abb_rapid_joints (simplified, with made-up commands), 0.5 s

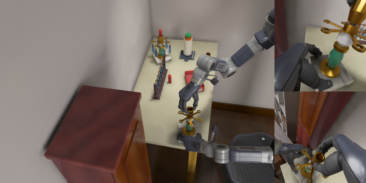R joints -2 47 -31 89 26 -88 26, 536 48 209, -9 25 -97, 94 35 1, 24, tips 15 28 124, 24 67 125, 6 67 125, -10 43 56, -22 42 51. L joints 53 27 -68 75 80 -45 -7, 541 82 42, -4 -77 -64, -99 12 -9, 76, tips 19 -1 125, 24 -92 125, 8 -92 125, -10 -40 66, -22 -39 60. Torso joints 585. Base. Camera 724 829 1215, 5 -68 -73, -99 5 -11
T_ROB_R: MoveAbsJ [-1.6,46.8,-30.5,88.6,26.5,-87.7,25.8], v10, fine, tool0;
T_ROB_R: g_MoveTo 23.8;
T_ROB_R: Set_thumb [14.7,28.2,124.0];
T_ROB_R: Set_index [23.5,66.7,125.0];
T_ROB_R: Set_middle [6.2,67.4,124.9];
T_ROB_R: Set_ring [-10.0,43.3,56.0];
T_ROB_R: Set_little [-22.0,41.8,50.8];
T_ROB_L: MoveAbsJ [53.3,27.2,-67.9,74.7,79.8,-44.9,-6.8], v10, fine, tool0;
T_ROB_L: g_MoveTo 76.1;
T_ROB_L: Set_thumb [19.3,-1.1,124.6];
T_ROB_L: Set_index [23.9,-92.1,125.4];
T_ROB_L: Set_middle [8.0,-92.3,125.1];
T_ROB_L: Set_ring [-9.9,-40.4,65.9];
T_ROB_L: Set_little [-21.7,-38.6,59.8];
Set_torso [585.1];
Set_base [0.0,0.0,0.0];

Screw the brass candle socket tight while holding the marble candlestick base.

T_ROB_R: MoveAbsJ [-20.1,50.4,-31.8,82.6,-12.1,-109.5,83.7], v150, fine, tool0;
T_ROB_R: g_MoveTo 8.9;
T_ROB_R: Set_thumb [16.5,46.8,118.1];
T_ROB_R: Set_index [22.3,58.7,122.8];
T_ROB_R: Set_middle [6.0,57.3,121.1];
T_ROB_R: Set_ring [-10.2,43.1,55.8];
T_ROB_R: Set_little [-21.6,41.8,50.7];
T_ROB_L: MoveAbsJ [52.9,26.9,-68.0,74.0,79.5,-44.4,-7.2], v20, fine, tool0;
T_ROB_L: g_MoveTo 75.4;
T_ROB_L: Set_thumb [8.1,-2.1,123.7];
T_ROB_L: Set_index [23.9,-92.3,125.4];
T_ROB_L: Set_middle [4.0,-92.3,125.1];
T_ROB_L: Set_ring [-10.0,-40.4,66.0];
T_ROB_L: Set_little [-21.5,-38.6,59.8];
Set_torso [584.2];
Set_base [0.0,-0.1,0.0];
